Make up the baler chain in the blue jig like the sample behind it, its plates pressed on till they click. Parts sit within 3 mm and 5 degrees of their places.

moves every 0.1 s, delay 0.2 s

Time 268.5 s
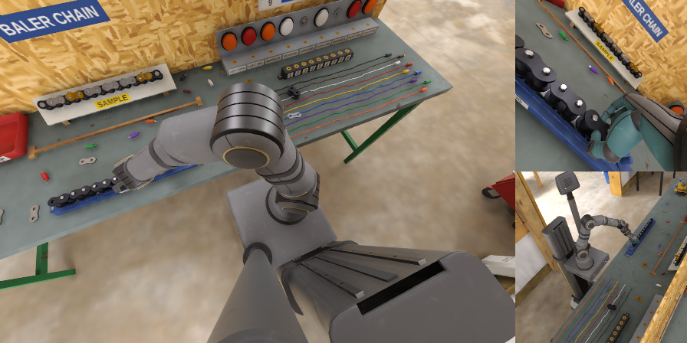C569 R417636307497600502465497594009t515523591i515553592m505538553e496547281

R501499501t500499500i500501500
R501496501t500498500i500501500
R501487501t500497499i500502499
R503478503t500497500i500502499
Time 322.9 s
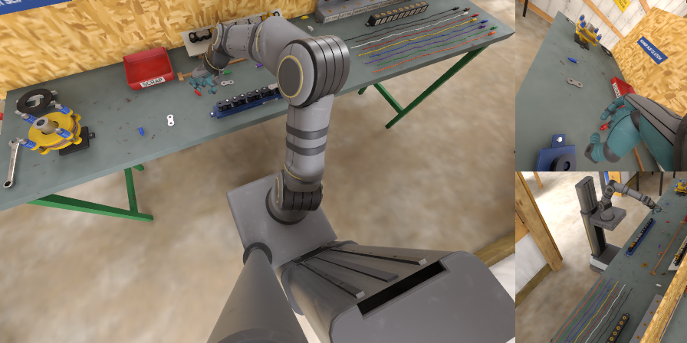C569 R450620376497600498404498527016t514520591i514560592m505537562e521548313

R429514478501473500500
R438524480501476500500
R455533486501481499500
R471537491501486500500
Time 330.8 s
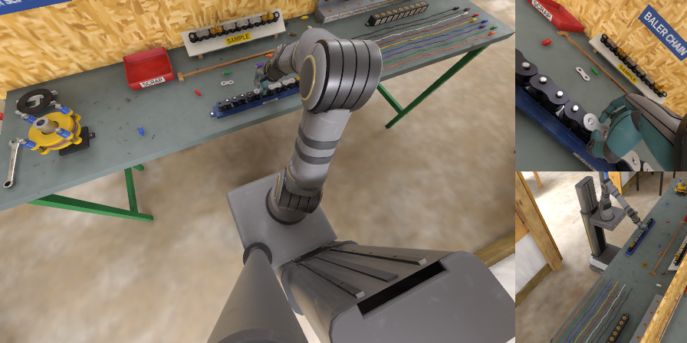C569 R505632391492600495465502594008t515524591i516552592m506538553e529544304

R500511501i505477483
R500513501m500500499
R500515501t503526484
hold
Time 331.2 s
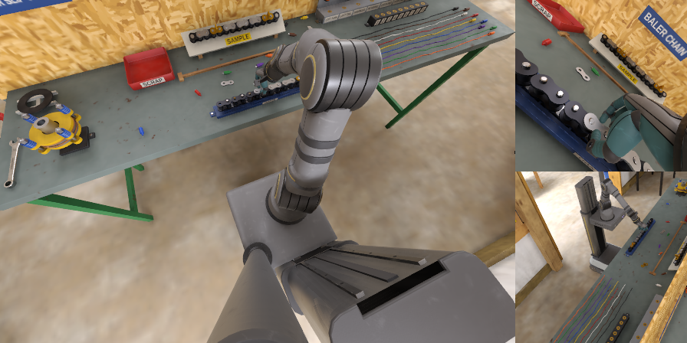C569 R505632391492600495465502594008t515524591i515552592m506538554e529544304

hold
hold
R500508501t502520489i504481488
R500502501t500507497i501492497
R500500501t500499500i500500501
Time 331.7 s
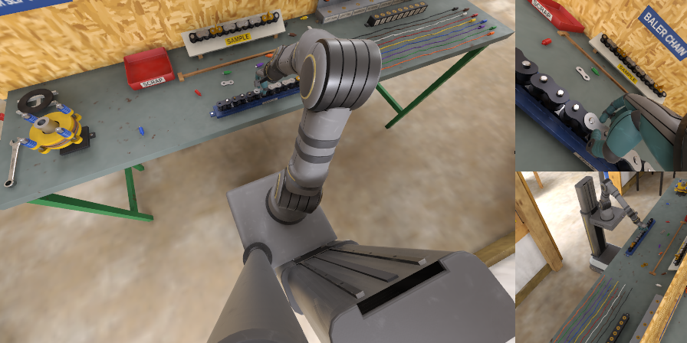C569 R501634389492600495465501594008t515524590i515552591m506538553e525546303

R500498501t500498500i500501500
R500492500t500497500i500502500
R500482500t500497500i500503500
R500470500502499497500t499496500i499506500m500499503
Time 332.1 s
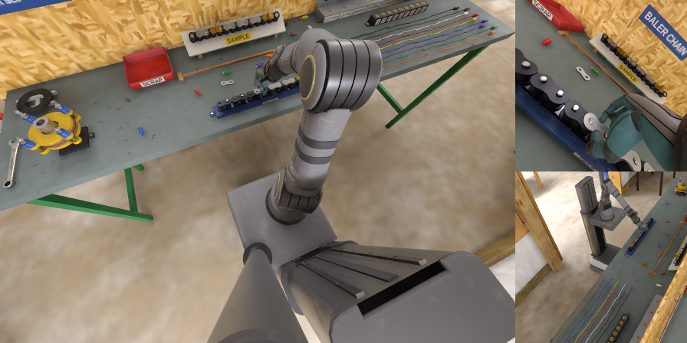C569 R505632391492600495465502594009t515523590i515552591m506538553e529544304

R499462500504499494500t499498500m500500505
R499464500505500493500i499504500m500500505
R499472500504500494500m500500505
R500483500m500499504
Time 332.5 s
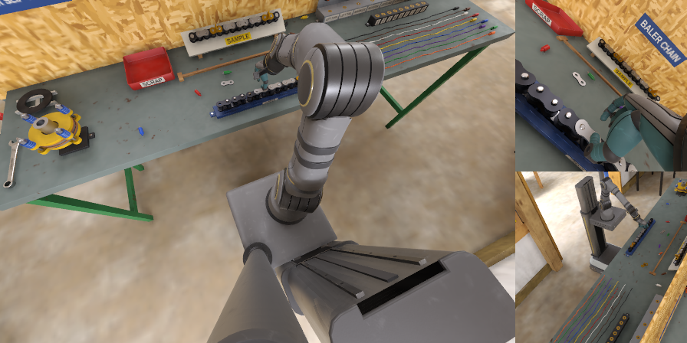C569 R505623391496600497464501593016t514519590i514558591m506537556e527542300

R500492500501500498500m500499504
hold
hold
hold
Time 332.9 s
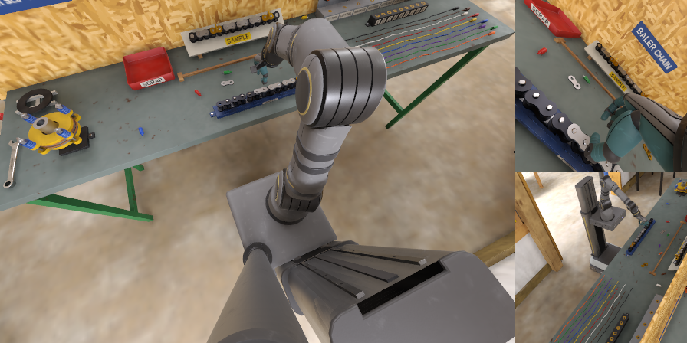C569 R505617391500600500464500593016t514519590i514559592m506536561e526541295

hold
B501494500
B503482500
R502500502 B505468500
B508456500
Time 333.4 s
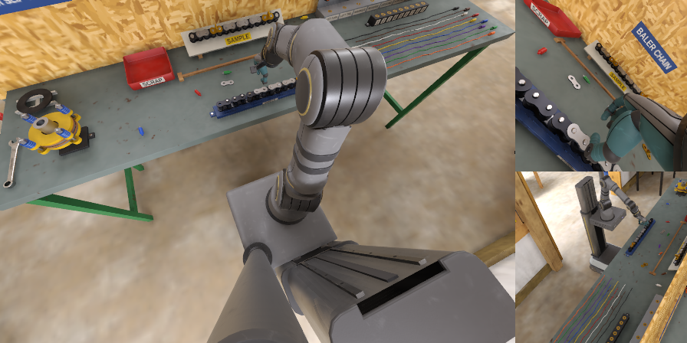C569 R505617391500600500465500593016t514519590i514559592m506536562e526541295

B509446500
B510440500
B511436501
B511436501
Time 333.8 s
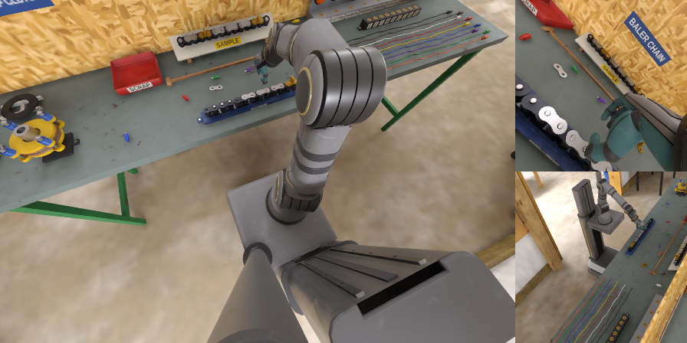C568 R510617394500600500464500593016t514519590i514559592m506536562e532541298

B510439500
B509445500
B508453500
B506464500
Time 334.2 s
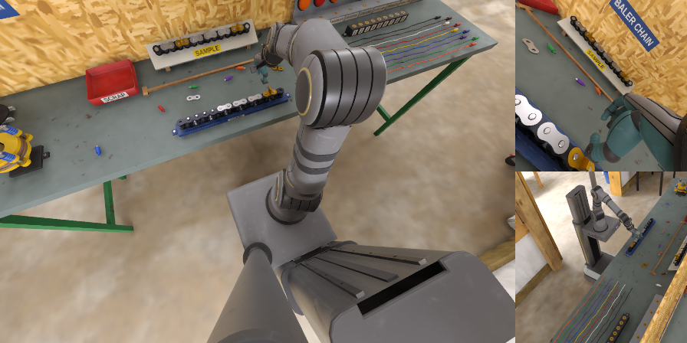C569 R504619393500600500463500593016t514519590i514559592m506536562e526543297

B504476500
hold
hold
hold
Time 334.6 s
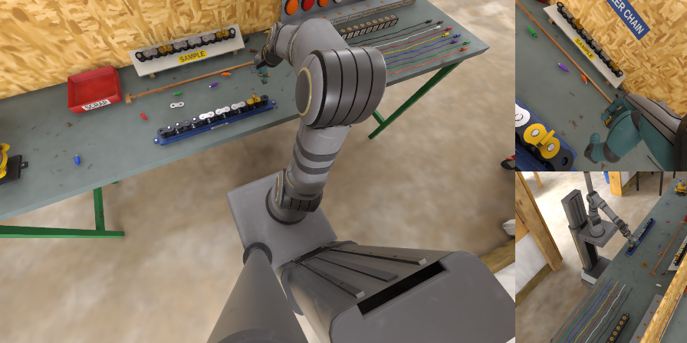C568 R502617391500600500462500593016t514519590i514559592m506536562e525541295

hold
hold
R502505511500503500500
R504509524500508500500
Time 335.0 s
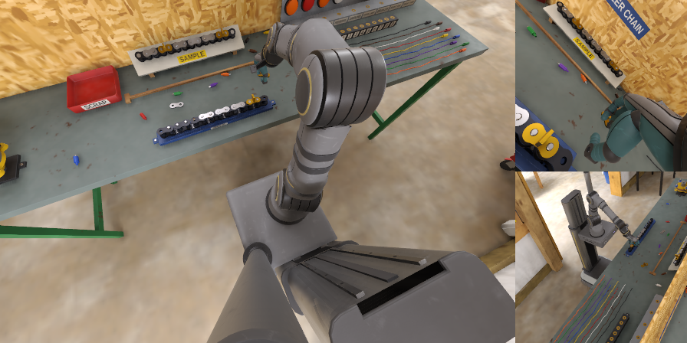C568 R502617390500600500463500593016t514519590i514559592m506536562e525541296

R508510546500517500500
R511509564500526500500
R512510576500533500500
R513516577501535500500
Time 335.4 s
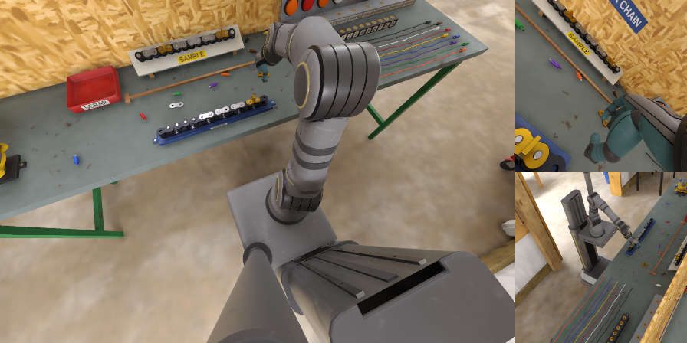C568 R503619396500600499469500595016t514519590i514559592m506536562e525542301

R510525564501531499500
R507532546502524499500
R504532526501516499500
R502526513501510499500
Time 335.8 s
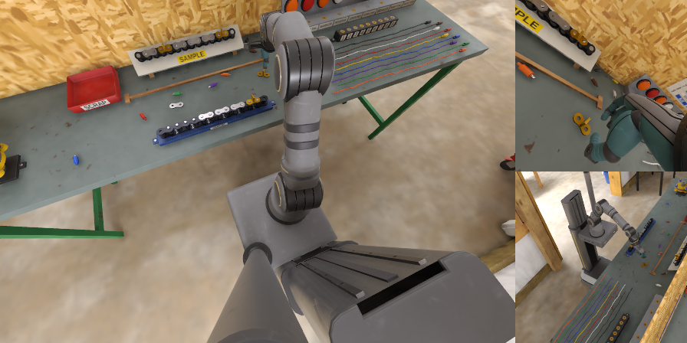C568 R506623419499600499505501600016t514519590i514559592m506536562e518553319

R501516505
hold
hold
hold
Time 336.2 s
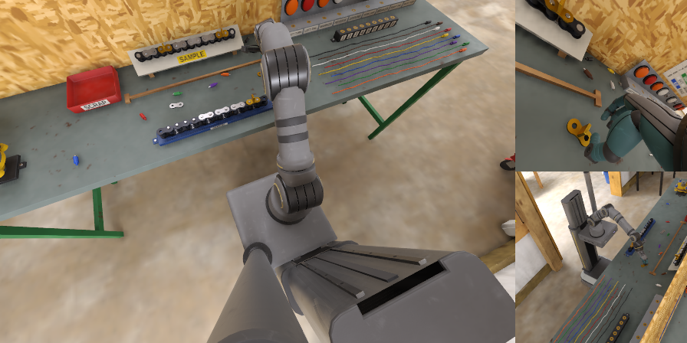C568 R507632426500600499519501598016t514519590i514559592m506536562e513560326

R501500500
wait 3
R501499500
hold
hold
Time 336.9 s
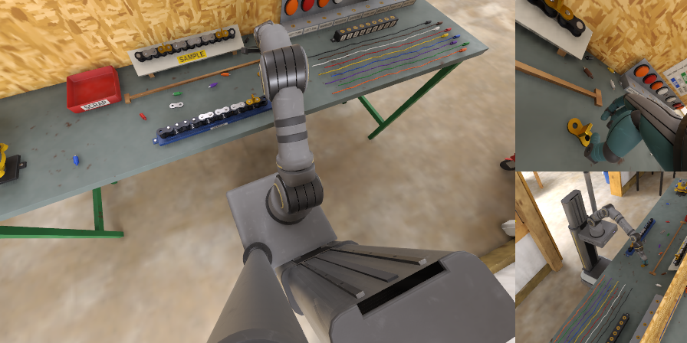C568 R507633426500600500520500598016t514519590i514559592m506536562e512561326

R499502500
R497505500500500501500
R496511500
R497516500
R498521500
R499523500
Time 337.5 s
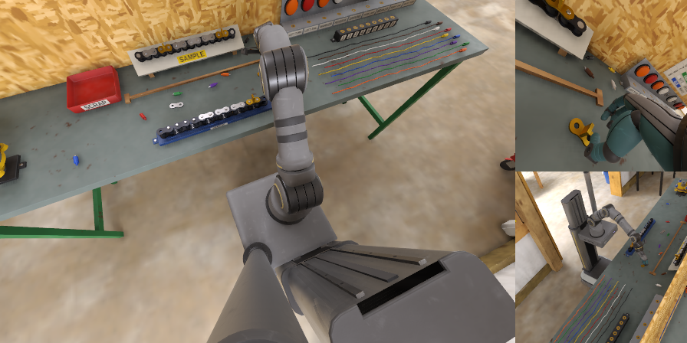C568 R507634426500600500520500598016t514519590i514559592m506536562e512561327

R500520500
R500515500501499500500
hold
hold
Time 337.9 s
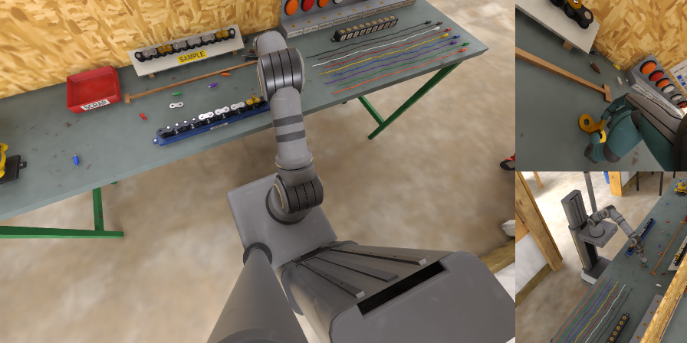C568 R506641426499600500520500598016t514519590i514559592m506536562e511563328

R500501500500500500500
hold
hold
Rt500503500i500497500
Rt500505500i500495500
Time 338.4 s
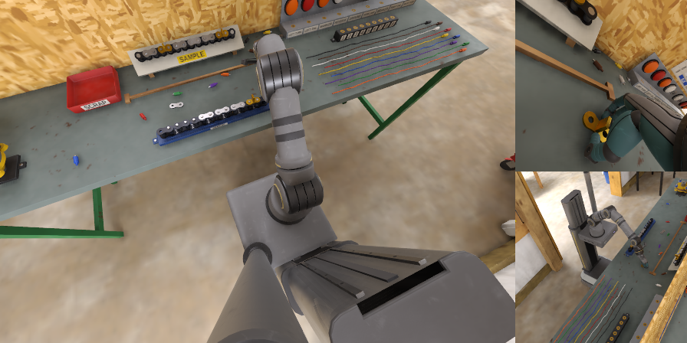C568 R506643426500600500519500598016t514519590i514559591m506536562e511564329

hold
Ri500495500
Ri500495500
Rt500502500
Rt500500499i500498499
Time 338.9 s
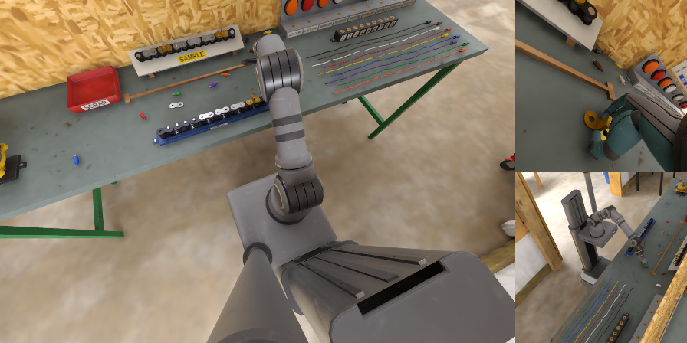C568 R506643426500600500519500598009t514524591i515554591m506536562e511564329

Rt501503498i501497498m500500498
R501498500t501506497i501494497m500500497
R501489500
R500476499500499500500t500508497i501492497m500500497
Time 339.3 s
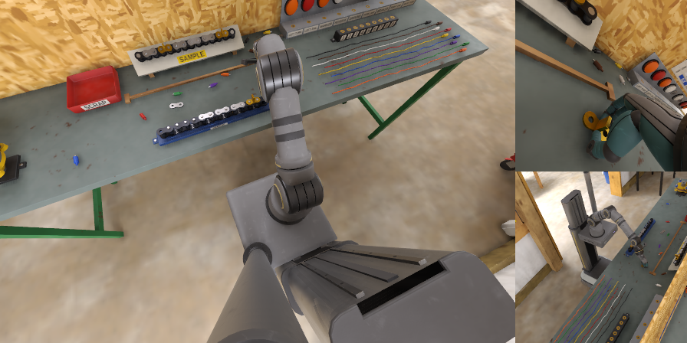C568 R506643426500600500519500598008t514524590i515552591m506536562e511564329

R495456495500497500500m500500497
R488442488500495501500
R475442474500492501500m500500497
R463452461499490501500
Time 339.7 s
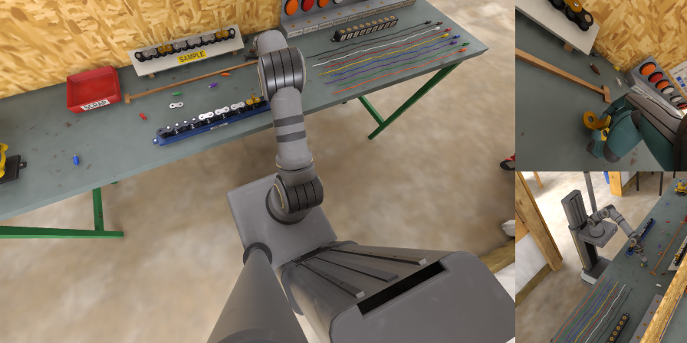C568 R506637426500600500518500598007t514524590i515552592m506537558e512561327

R452469449499488501500
R446484443499488501500m500500498
R443494439499487501500
R442498439499487501500
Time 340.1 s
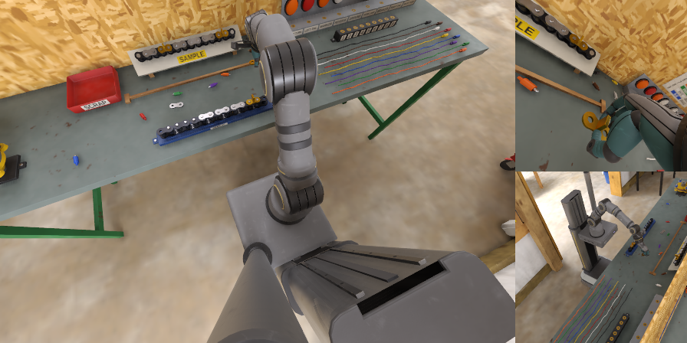C568 R496621415499600500508500600007t514524590i515552592m506537555e512551316

R442500438499486502500m500501499
R442500438499486502500
R442500438499486502500
R442500438499486501500
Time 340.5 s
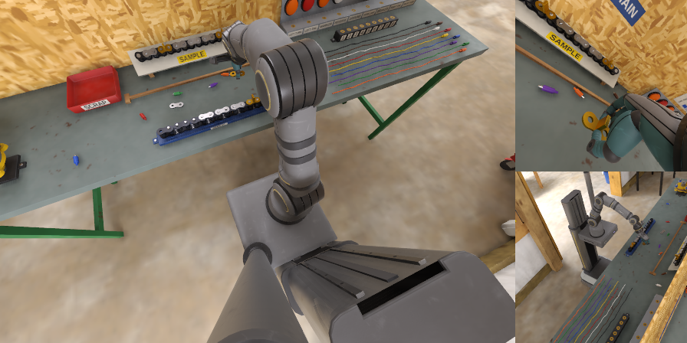C568 R478619396497600499494500600007t514524590i515552592m506537553e512544303

R442500439500487501500
R442500439500487501500
R444502441500488502500
R448506445499490502500
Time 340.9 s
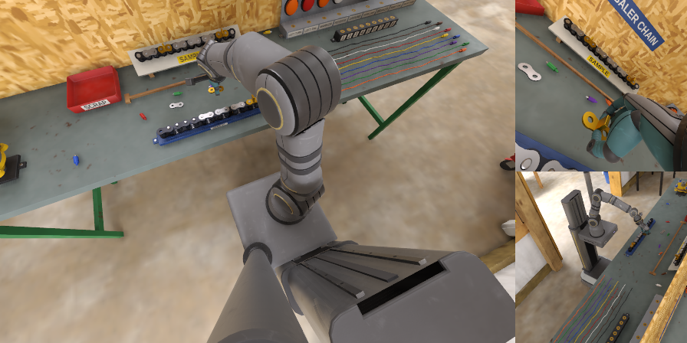C568 R459619376496600499479500598008t514524590i515552592m506538553e513542294

R457514454499492501500
R467520465499494501500
R480522479
R491519490
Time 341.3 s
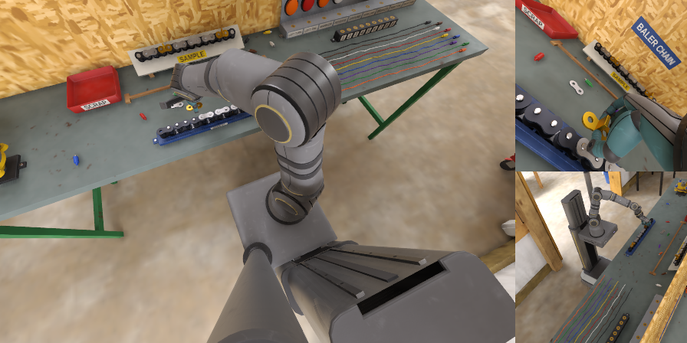C568 R442621358495600498467500594008t514524590i515552592m506538553e511541290

R498513497500499500500
hold
Rt501507497i502491495
hold
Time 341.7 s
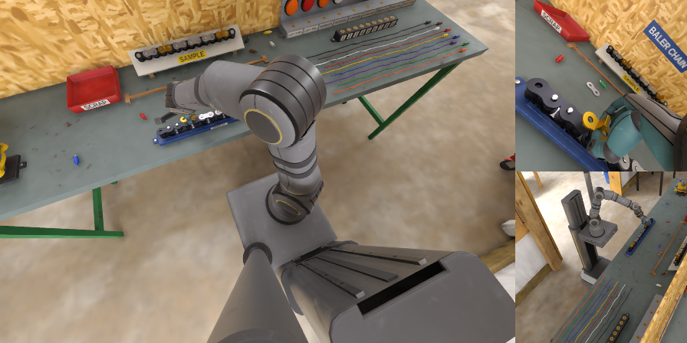C568 R437627352494600498464500593008t514524590i515552592m506538553e508542291

hold
hold
hold
hold
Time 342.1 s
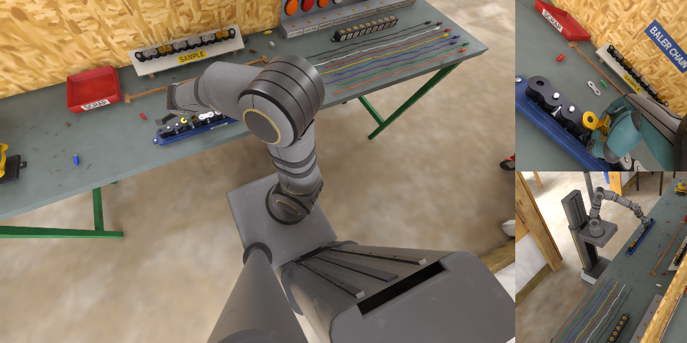C568 R437628352495600498464500593008t515524590i515552592m506538553e507542291

R500499502
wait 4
R501502500500500502500
R501504499500500503500
R501506499
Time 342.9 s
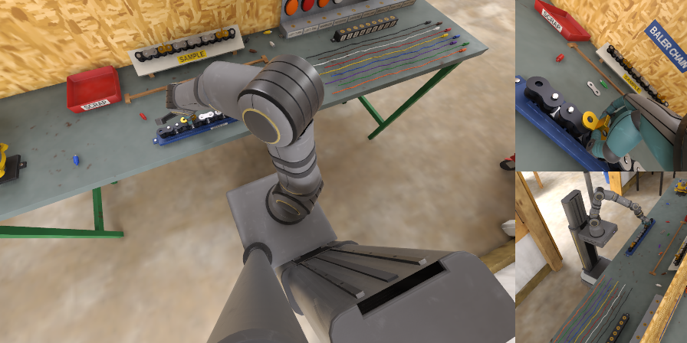C568 R437628352495600498464500593008t515524590i515552592m506538553e507542291

R501506500
R501506501500501501500
R501506501
hold
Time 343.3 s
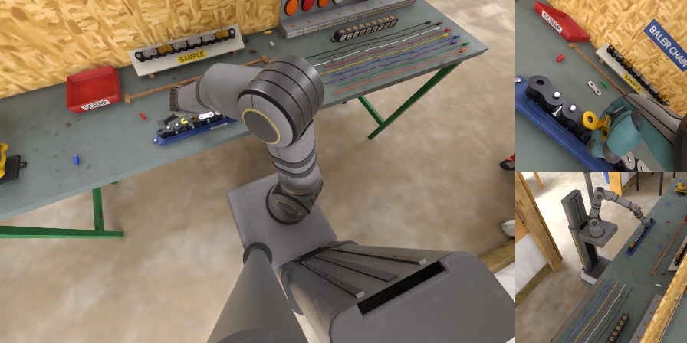C568 R437630352492600498464499593008t515524590i515552592m506538553e507542291

hold
hold
hold
R501502500t501514494i503486491m500500501
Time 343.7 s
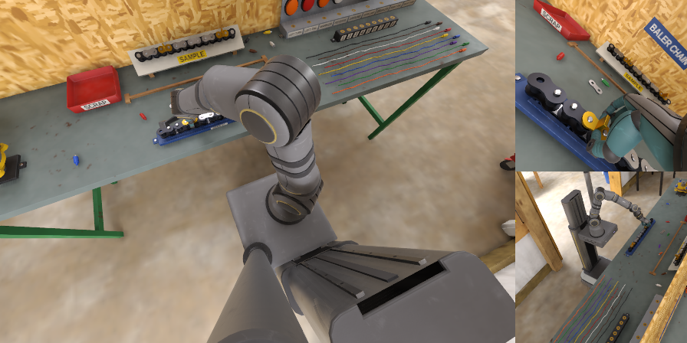C568 R437631352492600498465499594008t515524590i515552592m506538553e506543291

R501505500t502522488i504479485
R501507500t503525486i506477482
R501510501t503525485
R501512501i506476481m500500499
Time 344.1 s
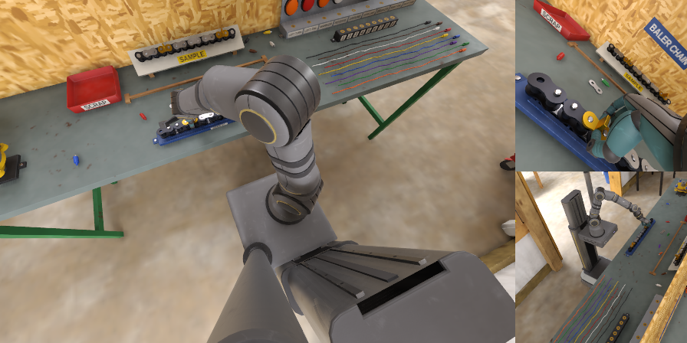C568 R437631352491600498465499594008t515524590i515552592m506538554e506543291

R501514501i506476482
Rt503525485i506476483
hold
R500513501
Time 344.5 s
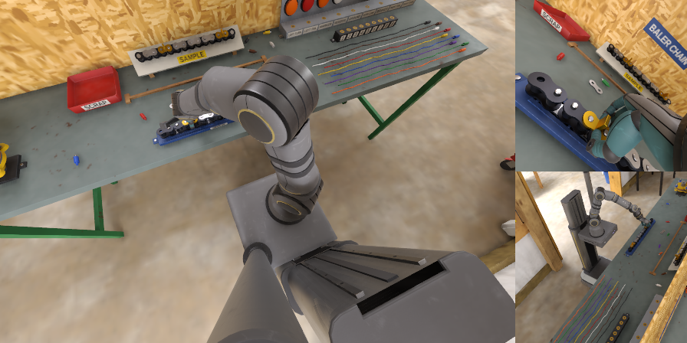C568 R436633353491600499464498593008t515525590i515553591m506538553e505544292

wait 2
R501507501t502520490i504481488
R501501501t500507497i501492497
R501499501500499499500t500499500i500500501
R500497501t500498500i500501500
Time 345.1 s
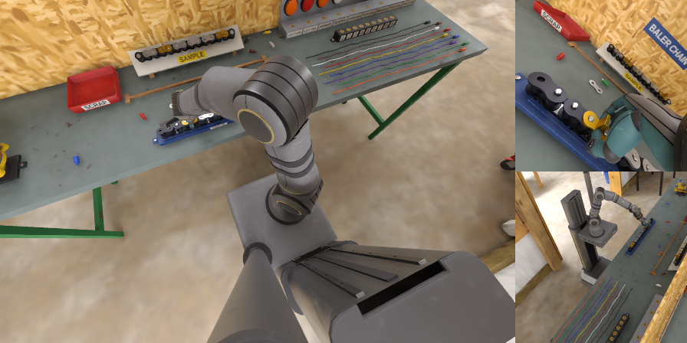C568 R436633353491600498464498593008t515525590i515553591m506538553e505544292

R501486501t500497500i500502500
R499474502500500500500t500497500i500503499
R494467510500501500500t499496500i499504500
R485467521499503499500t499498500i499505500m500499503
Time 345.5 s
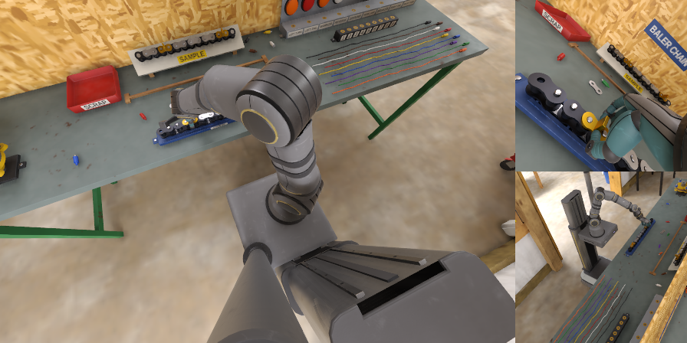C568 R437630352492600499464498593011t515522590i515554592m506538553e507542291

R472476540500506497500m500499505
R459487555500508496500m500499506
R453504564500510495500m500500505
R454518563500510495500m500500504
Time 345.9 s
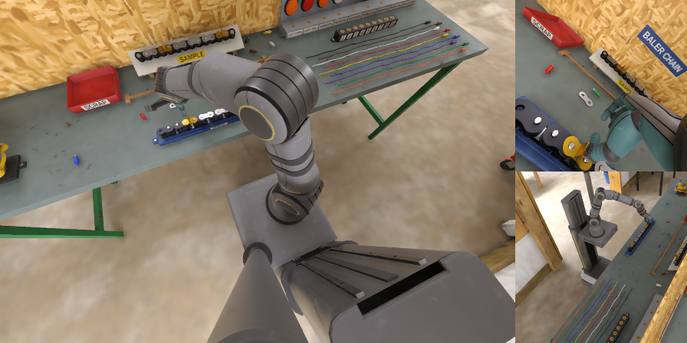C568 R431620360493600499467499595015t514520590i514559591m506536556e506543293

R465532550501509496500m500500503
R476540533501507497500
R488537518502505499500
R495529508
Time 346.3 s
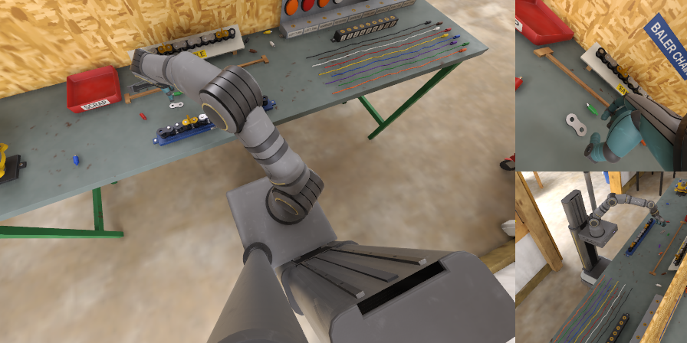C568 R418626378499600498478501597015t514520590i514559591m506536561e489557306

R498517503
Rm500500501
R501503501
hold
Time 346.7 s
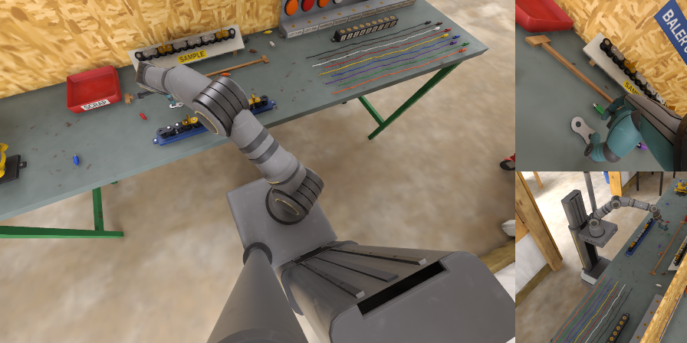C568 R415635381500600500481500598015t514520590i514559591m506536562e483565309

hold
hold
R498505500
R496511500
R495518500
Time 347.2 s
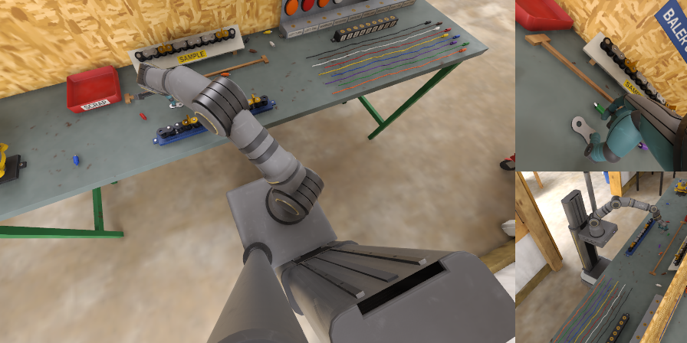C568 R415635381500600500481500598015t514520590i514559591m506536563e482565309

R496520500
R498518500
R500513500
hold
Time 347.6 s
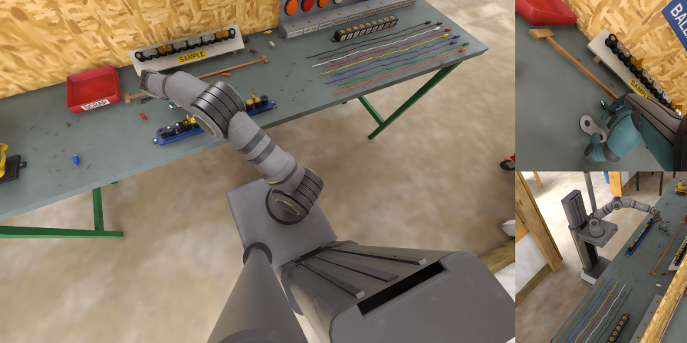C568 R414641381500600500481500598015t514520590i514559591m506536563e481568310

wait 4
R501500500
R501500499
hold
hold
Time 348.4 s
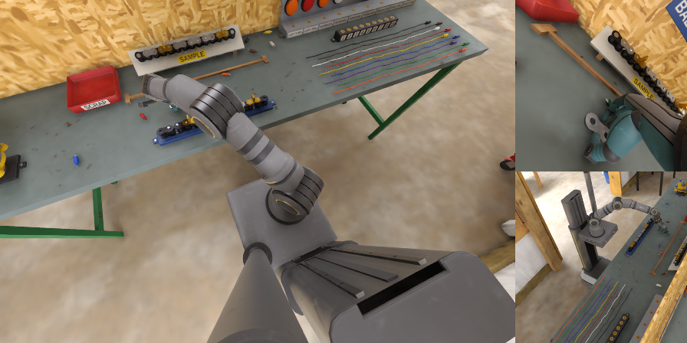C568 R413643381500600500481500598015t514520590i514559591m506536563e480569310

hold
Rt500502500i500497500
Rt500505500i500495500
hold
Ri500496500
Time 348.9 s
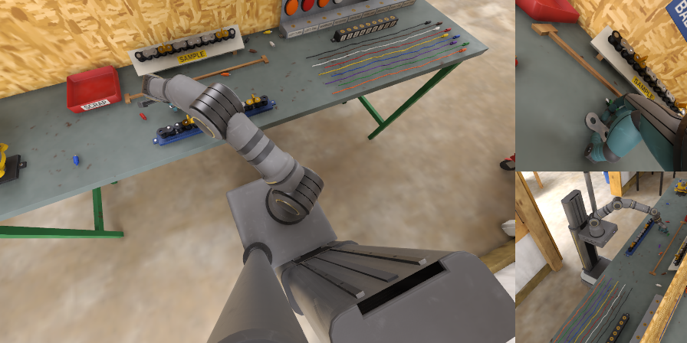C568 R413643380500600500481500598013t514521590i514557591m506536563e480569310

Ri500496500
R501500501t500501500i500496500
Rt500498500i500500501
Rt500501499i500498499m500500499
R501498500m500500498
